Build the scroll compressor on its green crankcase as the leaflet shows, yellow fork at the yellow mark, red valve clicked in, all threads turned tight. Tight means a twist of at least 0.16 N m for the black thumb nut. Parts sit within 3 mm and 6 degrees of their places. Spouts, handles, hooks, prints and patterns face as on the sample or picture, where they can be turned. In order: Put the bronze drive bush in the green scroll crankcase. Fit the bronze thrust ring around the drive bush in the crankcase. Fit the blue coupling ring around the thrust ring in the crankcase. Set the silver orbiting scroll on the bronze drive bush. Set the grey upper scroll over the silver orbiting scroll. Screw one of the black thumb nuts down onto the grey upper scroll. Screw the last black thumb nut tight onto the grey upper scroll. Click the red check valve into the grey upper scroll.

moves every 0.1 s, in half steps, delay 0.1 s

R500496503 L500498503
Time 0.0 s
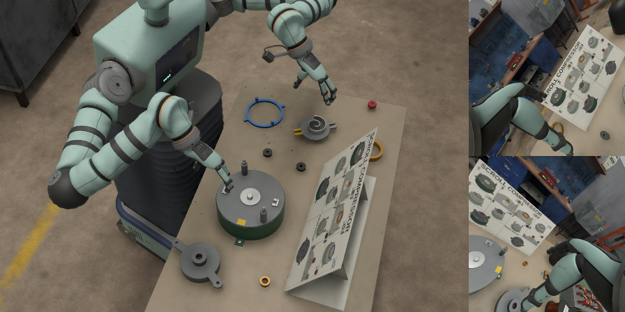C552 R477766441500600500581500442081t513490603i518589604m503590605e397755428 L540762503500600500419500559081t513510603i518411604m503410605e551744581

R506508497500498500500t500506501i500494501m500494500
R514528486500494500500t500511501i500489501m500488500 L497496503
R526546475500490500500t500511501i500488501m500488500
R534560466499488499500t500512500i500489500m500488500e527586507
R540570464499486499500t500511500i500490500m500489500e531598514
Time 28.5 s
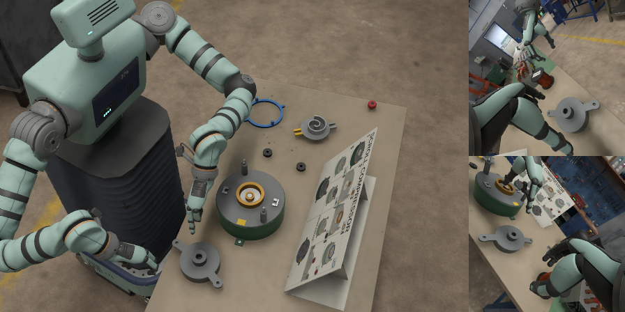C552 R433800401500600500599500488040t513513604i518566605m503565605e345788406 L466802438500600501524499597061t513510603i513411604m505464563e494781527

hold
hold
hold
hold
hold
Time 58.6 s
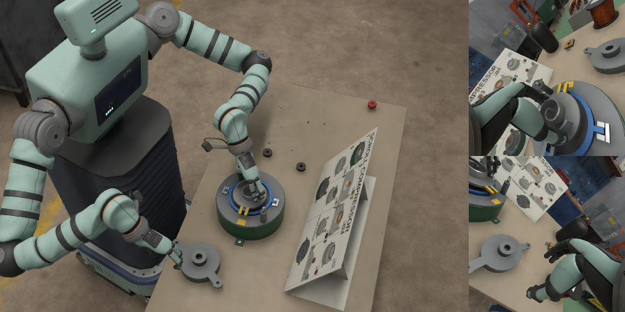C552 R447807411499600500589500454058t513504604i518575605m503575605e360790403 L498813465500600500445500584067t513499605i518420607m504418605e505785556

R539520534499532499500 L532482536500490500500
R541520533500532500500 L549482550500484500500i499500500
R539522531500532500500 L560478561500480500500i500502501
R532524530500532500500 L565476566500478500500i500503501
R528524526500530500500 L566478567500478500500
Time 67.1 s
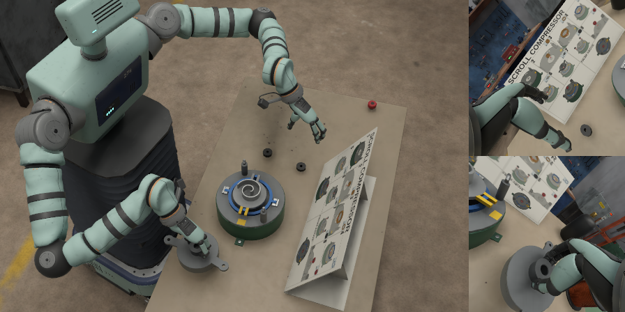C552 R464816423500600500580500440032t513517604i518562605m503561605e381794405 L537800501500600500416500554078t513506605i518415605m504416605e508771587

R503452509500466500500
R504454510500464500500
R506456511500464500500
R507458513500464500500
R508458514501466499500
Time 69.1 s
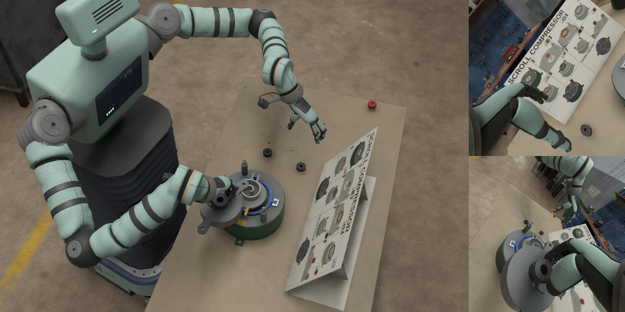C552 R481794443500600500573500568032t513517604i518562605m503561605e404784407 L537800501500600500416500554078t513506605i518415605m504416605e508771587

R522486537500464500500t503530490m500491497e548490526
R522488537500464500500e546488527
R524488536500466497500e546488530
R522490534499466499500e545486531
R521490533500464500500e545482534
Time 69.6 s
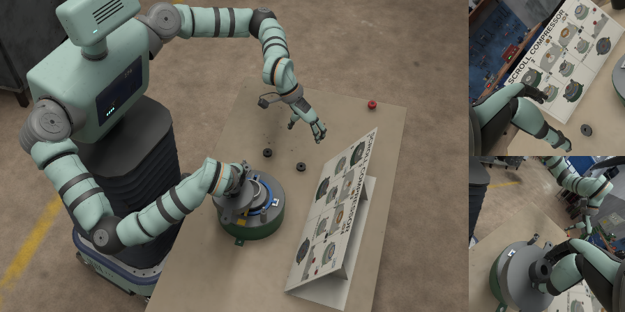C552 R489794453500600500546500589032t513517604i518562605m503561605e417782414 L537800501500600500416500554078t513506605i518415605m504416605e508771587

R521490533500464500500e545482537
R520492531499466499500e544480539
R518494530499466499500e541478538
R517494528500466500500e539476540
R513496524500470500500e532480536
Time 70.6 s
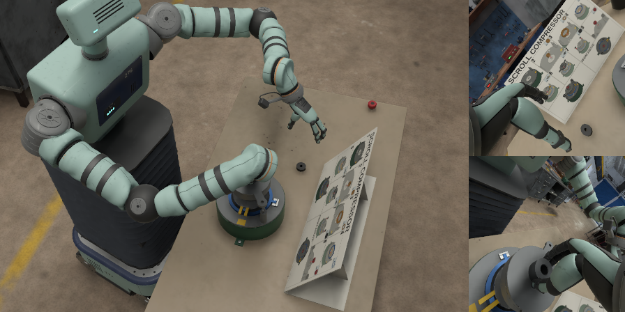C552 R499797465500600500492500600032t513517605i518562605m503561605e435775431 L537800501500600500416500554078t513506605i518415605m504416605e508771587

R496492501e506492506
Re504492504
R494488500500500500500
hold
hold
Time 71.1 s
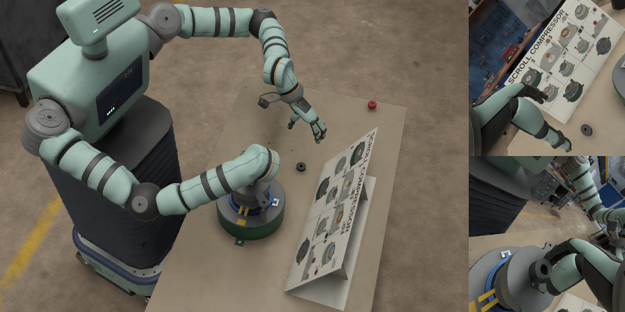C552 R499799465500600500488500599032t513517605i518562605m503561605e436775432 L537800501500600500416500554078t513506605i518415605m504416605e508771587

R496498499501498499500
R496506499
R494500500500498497500
R494490500
hold
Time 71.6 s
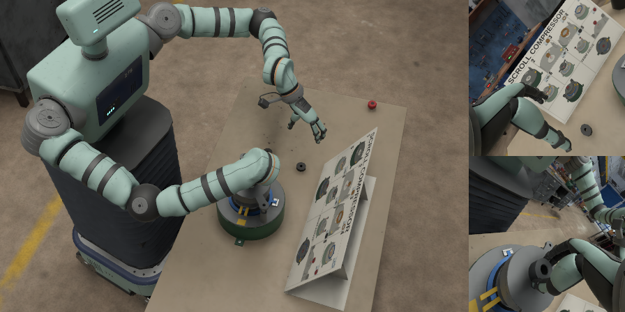C552 R499801465501600500487500599032t513517605i518562605m503561605e435777432 L537800501500600500416500554078t513506605i518415605m504416605e508771587

hold
hold
hold
R494486500
R493486499
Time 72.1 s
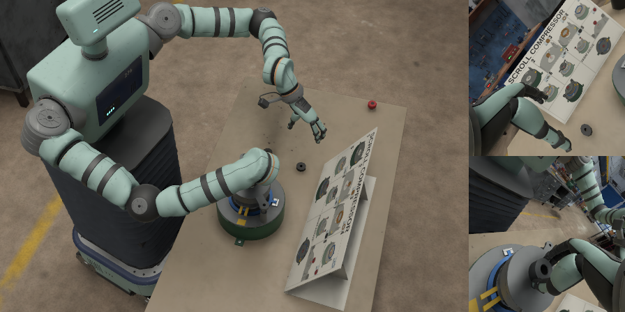C552 R499801465501600500487500599032t513517605i518562605m503561605e435777432 L537800501500600500416500554078t513506605i518415605m504416605e508771587

hold
hold
hold
R496488501
hold
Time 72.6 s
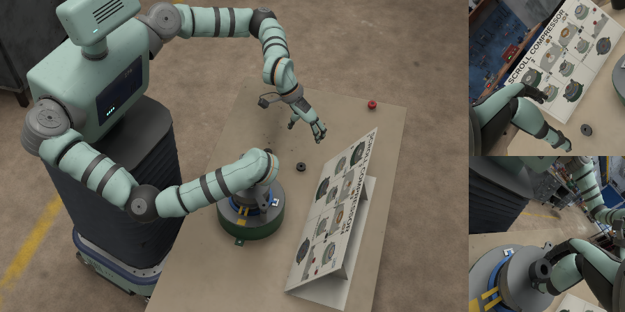C552 R499801465501600500487500599032t513517605i518562605m503561605e435777431 L537800501500600500416500554078t513506605i518415605m504416605e508771587

R496490504
R494494503
R496498501
R496498499t502529490m501492498
R494498500
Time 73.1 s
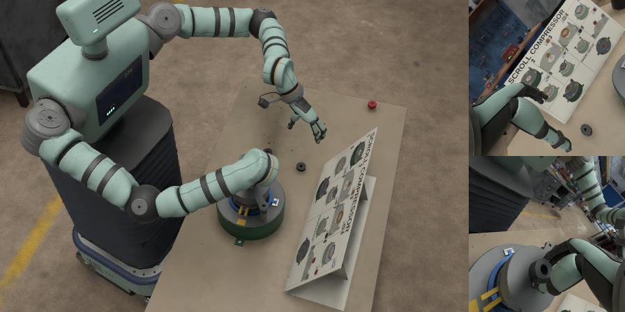C552 R499803465501600500487500599032t513517605i518562605m503561605e435778432 L537800501500600500416500554078t513506605i518415605m504416605e508771587

R496498501
R496498501
R494496500
R494496500
R496498501
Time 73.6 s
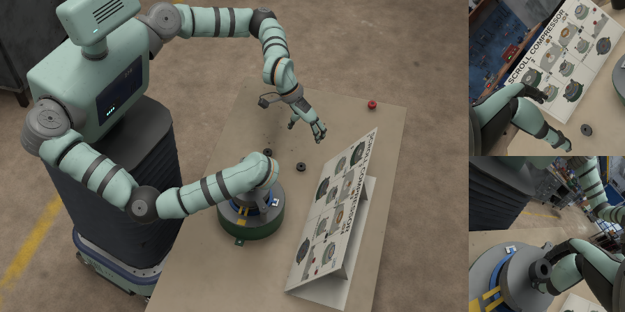C552 R499806465501600500487500599032t513517604i518562605m503561606e435780432 L537800501500600500416500554078t513506605i518415605m504416605e508771587

R496498501
R494498500
R494498500
R497500500
R497502500 L497496500
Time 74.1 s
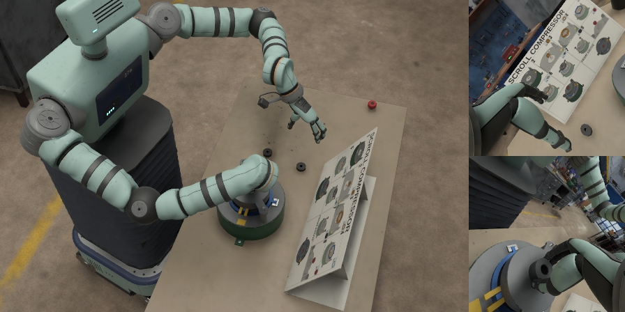C552 R499808465502600500487500599032t513517604i518562605m503561606e434781433 L537800501500600500416500554078t513506605i518415605m504416605e508771587

R496488499
hold
R497490500
hold
hold
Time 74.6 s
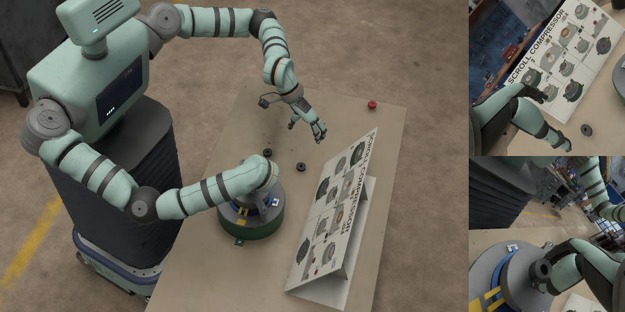C552 R499808465501600500487500599032t513517604i518562605m503561606e434781433 L537800501500600500416500554078t513506605i518415605m504416605e508771587

hold
R496496501t501521494i499485496m501494498 L484506507500508500500t500497500i500503500m500504500
Rt500506499i500496499m500498500 L469518514500516500500t500492500i500509500m500509500
Rt500499500i500501500m500501500 L459528521500524500500t500489500i500512500m500512500
R497494500t500499500i500502500m500502500 L452536525500530500500t500490499i500511499m500512500
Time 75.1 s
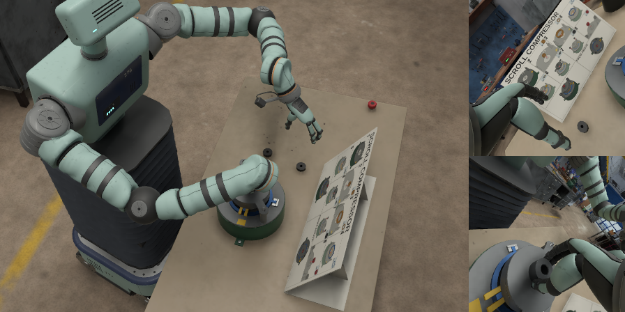C552 R499808465502600500487500599033t512516604i517562605m503561606e434781433 L534802503500600500419500559071t513503605i518419606m504419605e507773590

R497490500t500499500i500502500m500502500 L447542526500532500500t500491500i500504500m500505500
R496486499t500499500i500502500m500503500 L449544528500532500500t500496500i500504500m500504500
R496478499t500494500i500506500m500506500 L449544525500532500500t500497500i500503500m500501500
R494470497500502500500t500490500i500510500m500510500 L450544524500532500500t500491500i500508500m500504500
R485468490500510500500t500492500i500508500m500508500 L453544524500532500500t500498500i500501500m500501500
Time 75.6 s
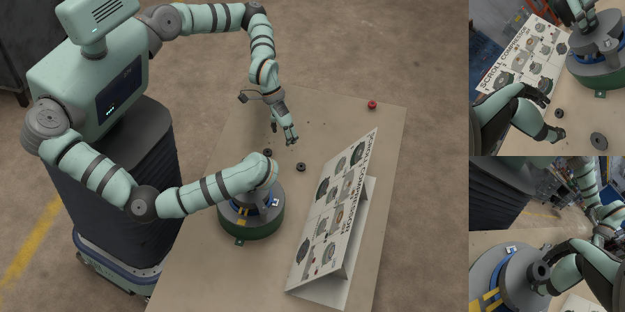C552 R499805465502600500487500599040t512513605i518566605m503565606e435779432 L521815511501600500441500580049t513491605i518430605m504430605e501778603

R475468480500518500500i500503500 L460542520501530501500t500501500
R463460469501526501500t500499500 L470536513501524501500t500503500
R455454463501532501500 L483528508500518500500
R452450463501534501500 L491514503500510500500t500501500
R451448461501534501500
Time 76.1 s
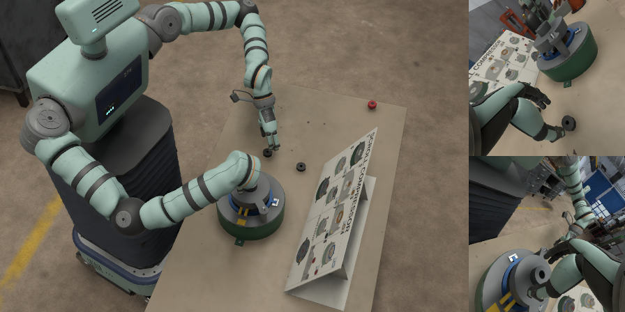C552 R492795459501600500507500600055t512505605i518572605m503573606e427778421 L512826516501600500463500593046t513490605i518431605m504431605e495781611

R452448460501534501500
R452450460501534501500e451486456
R454448461501534501500
R452448463501536501500
R451448461501536501500
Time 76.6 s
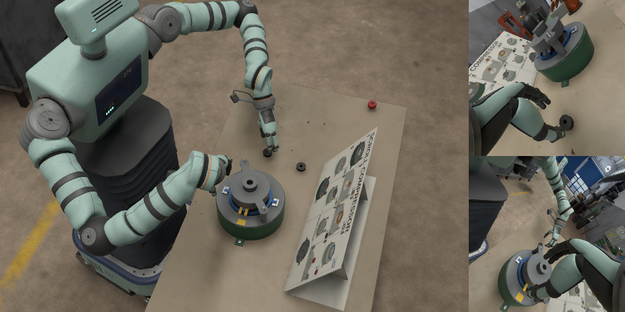C552 R479781449501600500540499592055t512505605i518572605m503573606e412774407 L512827516500600500464500593047t513490605i518431605m504431605e495782611

R452448460500534500500
R454448461499534501500
R454450461500534503500 L499498501
R454448461501534501500e445466478
R452448463500534500500
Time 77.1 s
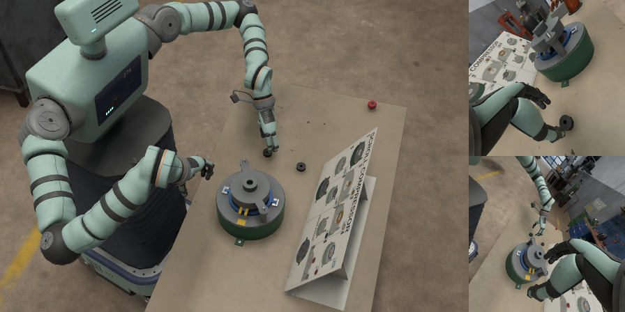C552 R465768438500600500568500573055t512505605i518572605m503573606e394764398 L512827516500600500464500593047t513490605i518431605m504431605e495782611

R452450463500534500500
R454450461501536501500
R455448463501534501500
R456450464499532501500
R462458470499528501500
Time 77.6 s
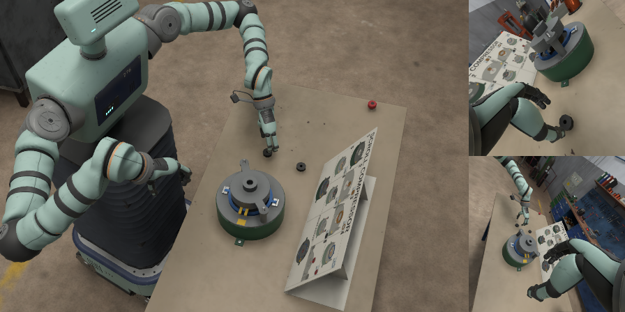C552 R452754427500600501589499546055t512505605i518572605m503573606e377752394 L512827516500600500464500593047t513490605i518431605m504431605e495782611

R470468479500522500500
R483482489500512500500
R494492497
hold
hold
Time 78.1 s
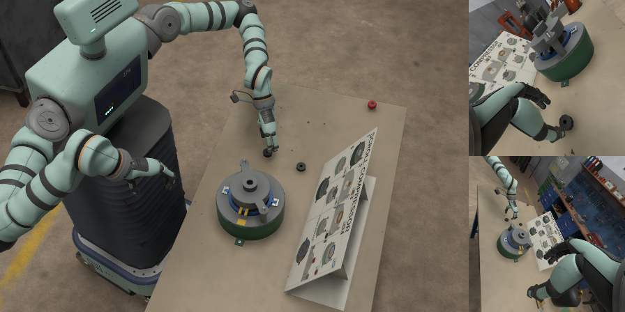C552 R446747422500600500595500530055t512505605i518572605m503573606e368745395 L512827516500600500464500593047t513490605i518431605m504431605e495782611

hold
hold
R499498501
L499496501
hold
R499498501
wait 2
L499510501500490500500t500499500i500501500
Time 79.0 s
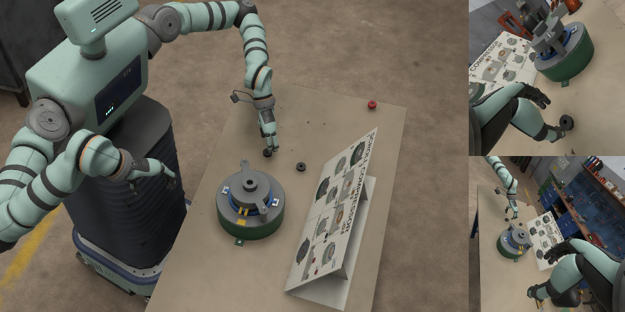C552 R446748422500600500595500531055t512505605i518572605m503573606e368745395 L512827516500600500464500593047t513490605i518431605m504431605e495781611

L500526503499480501500t500493500i500504500m500502500
L500536503499478501500t500498500i500502500
L500544503500480500500t500495500i500503500
L499540501500488500500t501487498i500509499m500506499
L497528500t500498500i500502500m500501500
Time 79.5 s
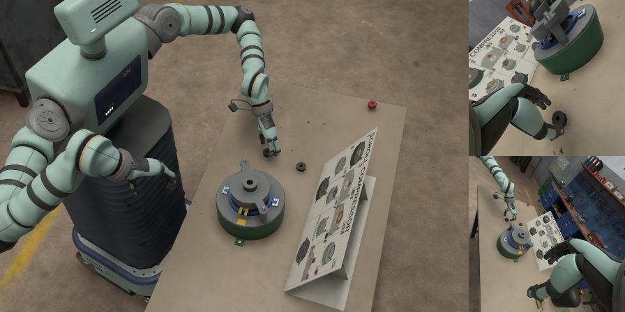C552 R446748422500600500595500531055t512505605i518572605m503573606e368745395 L512835516499600500450500587041t513487605i518434605m504433605e492788610

L499514501t500503500i500499500m500501500
hold
hold
hold
L499496499t500497500i500503500m500502500
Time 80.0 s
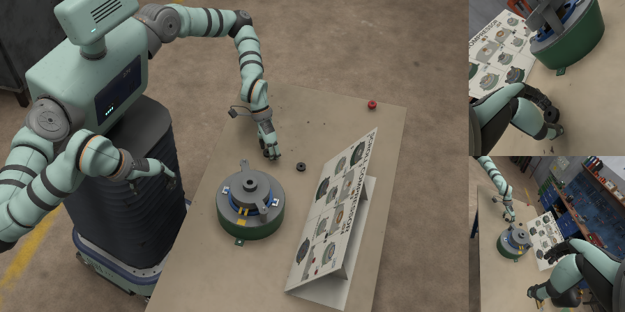C552 R446748422500600500595500531055t512505605i518572605m503573606e368745395 L512839516499600500449500586039t513486605i518435605m504435605e491791610

L500496497t500495500i500505500m500505500
hold
Lt500495500i500505500m500505500
L497496500t500496500i500505500m500505500
Lt500496500i500505500
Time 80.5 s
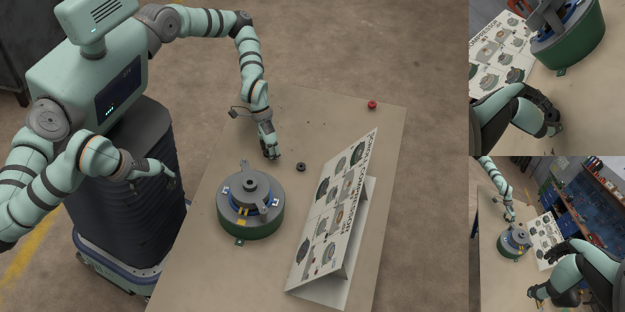C552 R446748422500600500595500531055t512505605i518572605m503573606e368745395 L512839515499600500449500586028t513481605i518441605m504440605e491791609

Lt500498500i500505500m500505500
Lt500499500i500501500m499500500
Lt500493499i500503499m500501500
Lt501487497i500506498m500502499
Lt501484496i499509498m500504499
Lt501486496m500504498
Lt501486496i499510497m500506498
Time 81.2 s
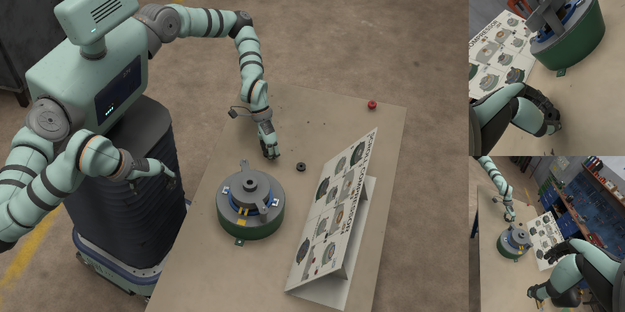C552 R446748422500600500595500531055t512505605i518572605m503573606e368745395 L512839515499600500449500586023t513479605i518443605m503443605e491791609

hold
hold
L499478501
L499458501500502500500
L496436496500506500500
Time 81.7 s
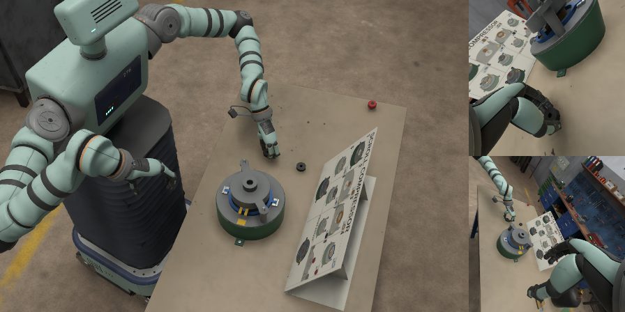C552 R446748422500600500595500531055t512505605i518572605m503573606e368745395 L512838515499600500449500586023t513479604i517444605m503444605e492790609

L492418489499508499500
L486410477500508500500
L480406466500510500500
R499498501 L473412453500510500500
L465422442500510500500
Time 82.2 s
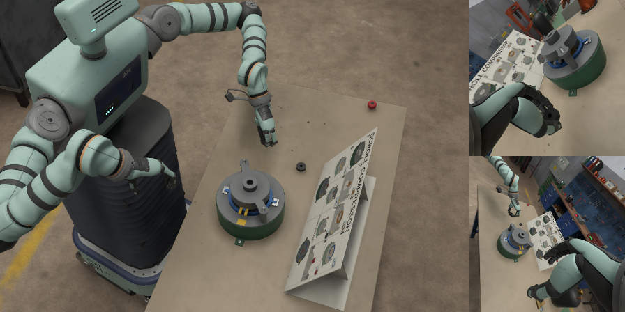C552 R446747422500600500595500531055t512505605i518572605m503573606e368745395 L510816510500600500455500589023t513479604i517444605m503444605e499779605

L458432432500510500500
L455444426500510500500e533492408
Re507506499 L457458428500510500500e525498408
L461476435500510500500e516502420
L472502457500508500500
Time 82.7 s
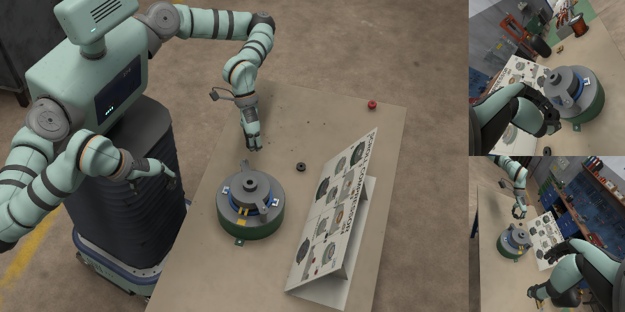C552 R446748422500600500595500531055t512505605i518572605m503573606e368745395 L498800492500600501464500593023t513479604i517444605m503444605e508775583

L486520480499506499500
L494516494497504500500
hold
hold
hold
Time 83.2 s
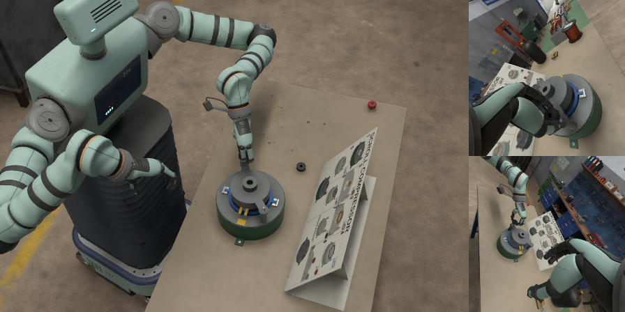C552 R446748422500600500595500531055t512505605i518572605m503573606e368746395 L494802485500600500469500595023t513479604i517444605m503444605e508778576

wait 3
L500496503
hold
hold
L500498503
L499502504
L497506503
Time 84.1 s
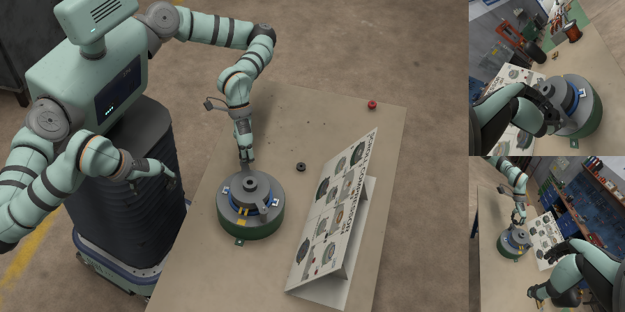C552 R446748422500600500595500531055t512505605i518572605m503573606e368746395 L495803485500600500469500595023t513479604i517444605m503444605e508778576

L499508501
L499508501
L497508503
L497508503
L499506501
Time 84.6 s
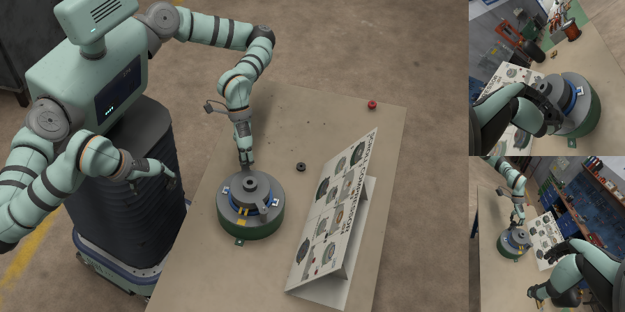C552 R446748422500600500595500531055t512505605i518572605m503573606e368746395 L494806485500600500469500595023t513479604i517444605m503444605e508780577

L499506501
L499506501
L499496501
hold
hold
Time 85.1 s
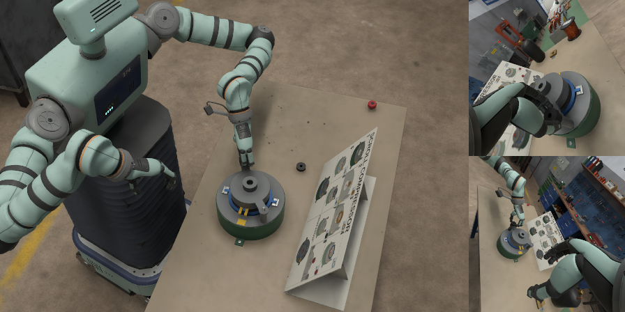C552 R446748422500600500595500531055t512505605i518572605m503573606e368746395 L495807485500600500469500595023t513479604i517444605m503444605e507781577

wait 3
Lt500486497i500509498m500504499
L500498503t500493498i500504499m500502499
Lt500501500i499500500m501500500
Li500499500m500499500
L496498501t500502500i500498500m500498500
L476498501
L459498498
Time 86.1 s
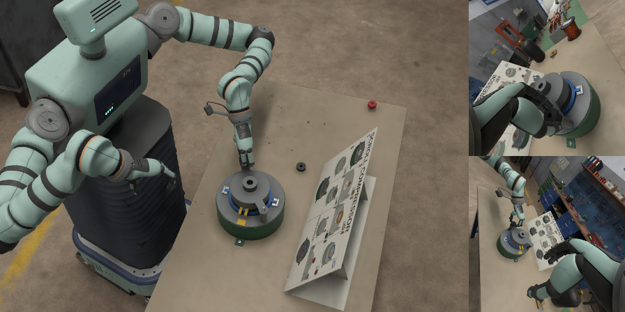C552 R446748422500600500595500531055t512505605i518572605m503573606e368746395 L494807485500600500469500595026t513481605i517442605m503442605e507781577

L472496488
L502496482
L545498500
L575498525m500499500
L552498536i500499500
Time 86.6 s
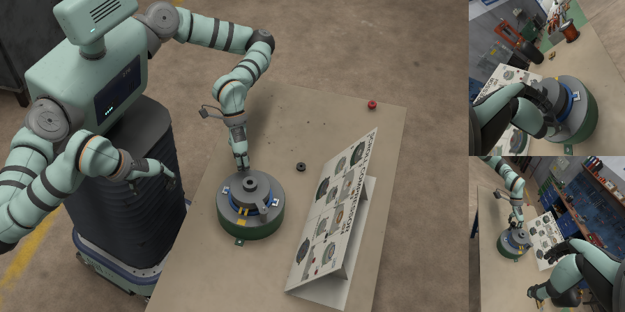C552 R446748422500600500595500531055t512505605i518572605m503573606e368746395 L493807483500600500469500595029t515483605i518441605m503441605e507781574

L505498531t497495499
L453498504t499498500
L422496478
L444496468
L492498474i500503500m501504499
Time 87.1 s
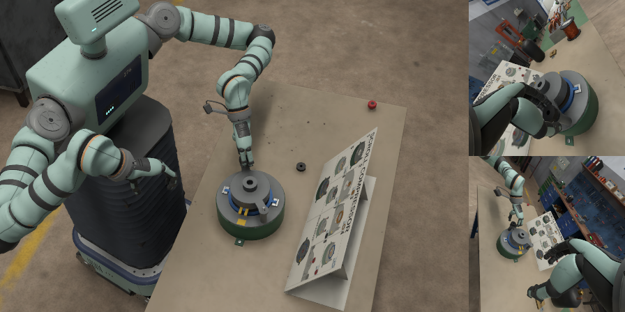C552 R447748422500600500595500531055t512505605i518572605m503573606e368746395 L492807486500600500468500595032t513481604i517438606m503436606e507780577

L545498500i500501500
L573498526e495500538
L552498536e494502542
L505498528t497495499
L453498504t499498500
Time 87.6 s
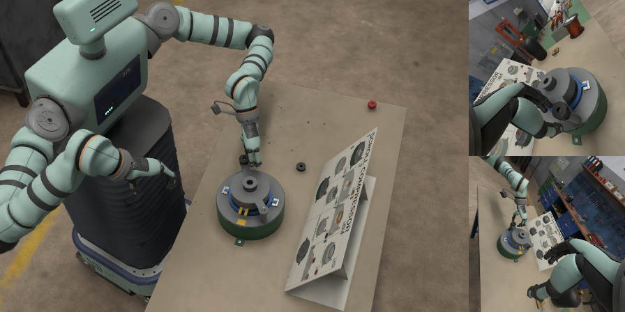C552 R446748422500600500595500531055t512505605i518572605m503573606e368746395 L500807487500600500469500595030t513483605i517440605m503440605e507780580

L422496478
L444496468
L490498476
L545498500m500501500
L573498526
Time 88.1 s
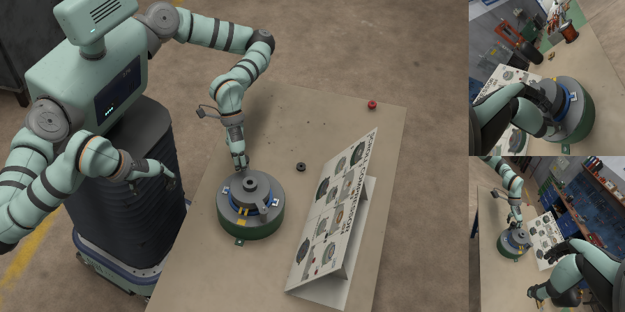C552 R446748422500600500595500531055t512505605i518572605m503573606e368745395 L490807483501600500468500595028t512481605i517440605m503440605e507781573

L552498536
L507498530
L453498504
L422496478e502514453
L444496468
